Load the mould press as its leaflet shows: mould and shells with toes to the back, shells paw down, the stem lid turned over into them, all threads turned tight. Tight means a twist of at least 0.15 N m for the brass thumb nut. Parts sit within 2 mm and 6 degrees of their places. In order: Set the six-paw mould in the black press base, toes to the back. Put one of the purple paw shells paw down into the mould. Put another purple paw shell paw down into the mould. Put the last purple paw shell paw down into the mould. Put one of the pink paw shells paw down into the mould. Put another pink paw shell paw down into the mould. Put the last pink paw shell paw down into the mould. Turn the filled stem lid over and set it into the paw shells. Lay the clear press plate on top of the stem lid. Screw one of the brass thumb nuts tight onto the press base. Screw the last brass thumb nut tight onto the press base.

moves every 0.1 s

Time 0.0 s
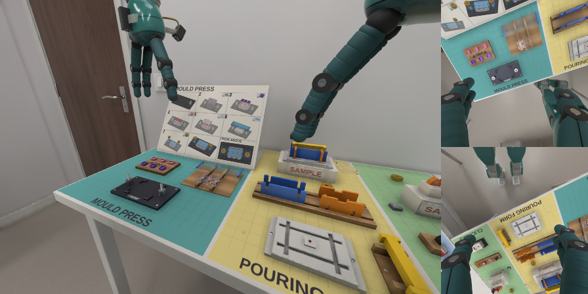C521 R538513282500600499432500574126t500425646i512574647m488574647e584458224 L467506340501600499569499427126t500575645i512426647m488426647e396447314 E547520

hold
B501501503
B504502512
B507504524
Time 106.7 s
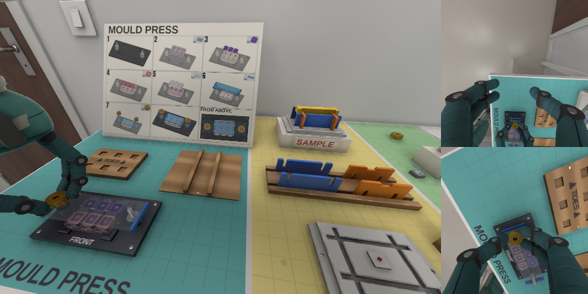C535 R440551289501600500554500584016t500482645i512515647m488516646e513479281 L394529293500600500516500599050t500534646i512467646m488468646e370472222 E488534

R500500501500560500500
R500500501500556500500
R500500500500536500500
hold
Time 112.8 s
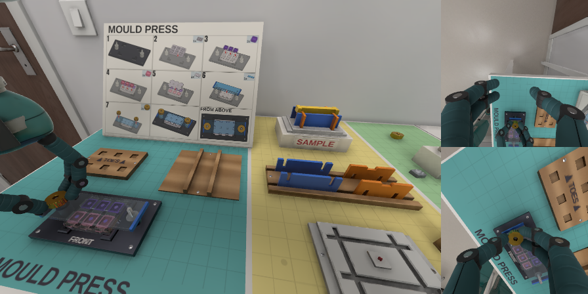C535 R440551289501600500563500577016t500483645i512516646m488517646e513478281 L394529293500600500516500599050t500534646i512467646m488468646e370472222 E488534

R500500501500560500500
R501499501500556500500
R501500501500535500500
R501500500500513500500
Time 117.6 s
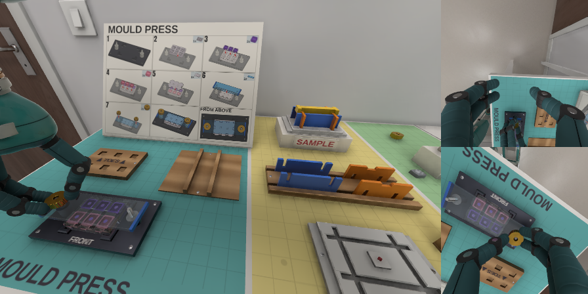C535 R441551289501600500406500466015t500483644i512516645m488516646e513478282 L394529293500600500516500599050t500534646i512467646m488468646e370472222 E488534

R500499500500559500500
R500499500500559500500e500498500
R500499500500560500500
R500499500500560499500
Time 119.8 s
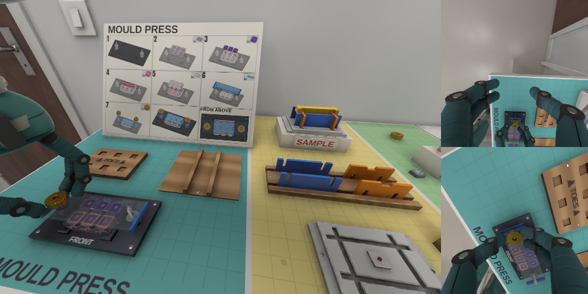C535 R440551289501600500547500588027t500477645i512519645m488523647e513479281 L394529293500600500516500599050t500534646i512467646m488468646e370472222 E488534

R500498499t500498501
R500486499i500503501
R500472500i500501501e503481506
R503456501e507472508
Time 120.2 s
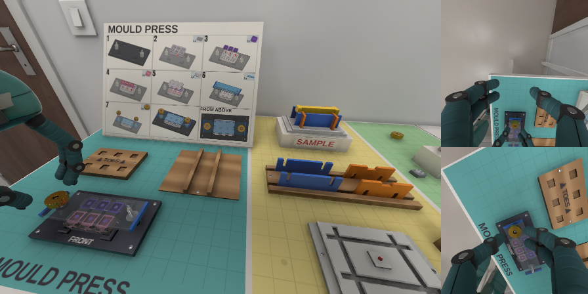C535 R441543289501600500547500588031t500475646i512524646m488523647e513475282 L394528293500600500516500599050t500534646i512467646m488468646e370472222 E488534

R510448503500498500500t500496500i500504500m500504500e513470511
R529456510500489500500t500493500i500507500m500508500e531474520
R548473516499480500500m500507500e549484528
R561487520499476500500e560492529
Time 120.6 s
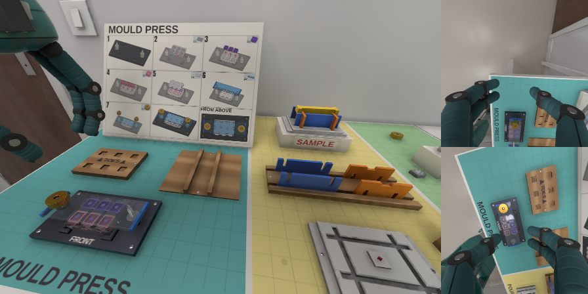C535 R455526294500600500529500596044t500469646i512530646m488530647e526464291 L394529293500600500516500599050t500534646i512467646m488468646e370472222 E488534

R565495522500475500500
R567500522500474499500
R567501521499474499500
R567501521499474499500
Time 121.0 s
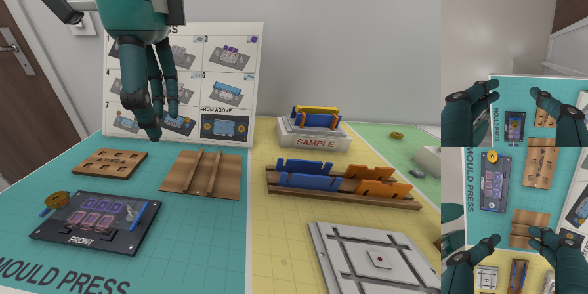C535 R484526303500600500491500600045t500468646i512530646m488531647e555464299 L394529293500600500516500599050t500534646i512467646m488468646e370472222 E488534

R567500522500474499500e564497500
R566500522500474499500e562495494
R566500521500475499500e560496489
R566500521500475500500e557497485
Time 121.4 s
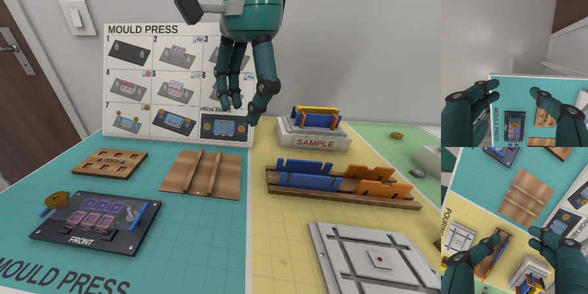C535 R513526312500600500455500589045t500468646i512530646m488531647e582463297 L394529293500600500516500599050t500534646i512467646m488468646e370472222 E488534

R566500521499474499500e554497481
R566500522500474499500e549496478
R565499522500474499500
R566501521500474499500
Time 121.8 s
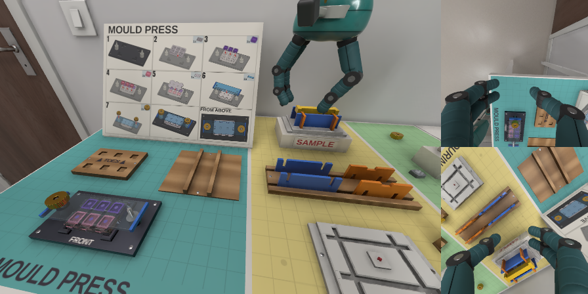C535 R541526321500600500424500565045t500468646i512530646m488531647e605461287 L394529293500600500516500599050t500534646i512467646m488468646e370472222 E488534

R566500521500474499500
R566500522500475499500
R565499522500474500500
R565499521500474500500e521494479
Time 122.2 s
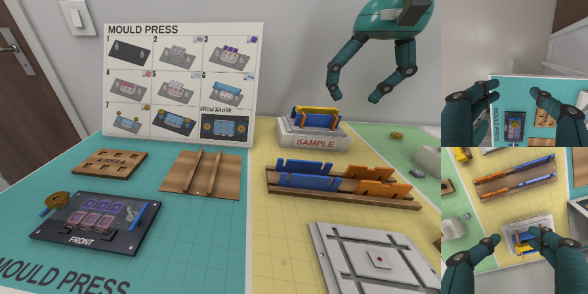C535 R570526330500600499405500533045t500468646i512530646m488531647e619460276 L394529293500600500516500599050t500534646i512467646m488468646e370472222 E488534

R566500521500474499500e516494483
R566500521500474499500
R566500521500474499500
R566499522501474500500
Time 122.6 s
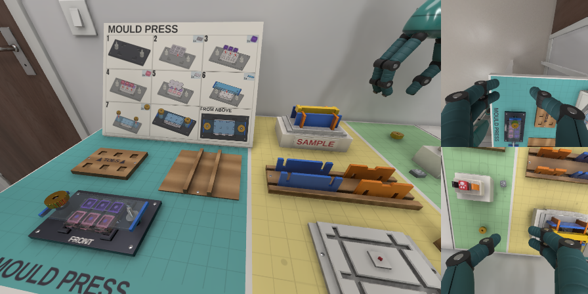C535 R599525339500600499400500495045t500468646i512531646m488531647e624459270 L394528293500600500516500599050t500534646i512467646m488468646e370472222 E488534

R564502521501475500500
R557511518500476499500
R546522515500479499500
R528534510501488499500
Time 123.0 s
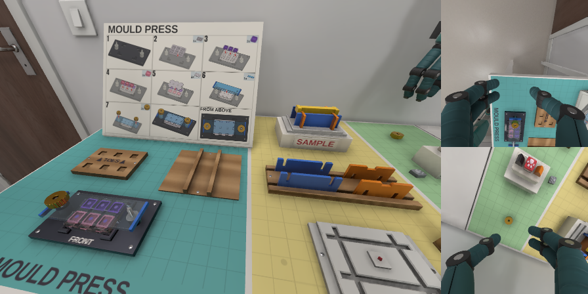C535 R622532346500600499407499464045t500468646i512530646m488531647e623464272 L394529293500600500516500599050t500534646i512467646m488468646e370472222 E488534

R513541505e495516507
R503537502500499499500
R500527501
R500516499
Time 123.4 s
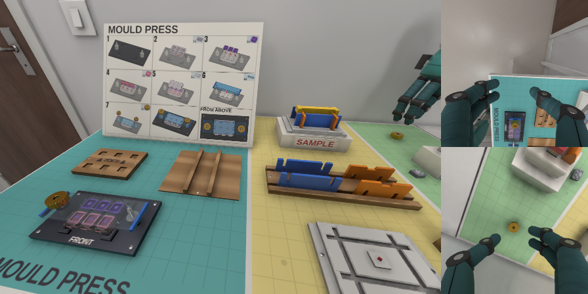C535 R624546347500600499407500463045t500468646i512531646m488531647e621470275 L394529293500600500516500599050t500534646i512467646m488468646e370472222 E488534

R499505500
R500500500
hold
R500502500t500505500i500496500m500496500
R501510501i500495500m500495500
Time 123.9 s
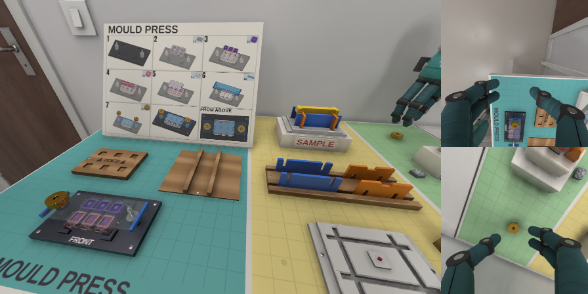C535 R624546347501600499407500463044t500469646i512530647m488531647e621471275 L394529293500600500516500599050t500534646i512467646m488468646e370472222 E488534

R502518501t500506500i500495500m500495500
R502521501t500502500i500499500m500499500
R501519501t500505498i500497499m500496499
R501516501t500501500i500498500m500498500
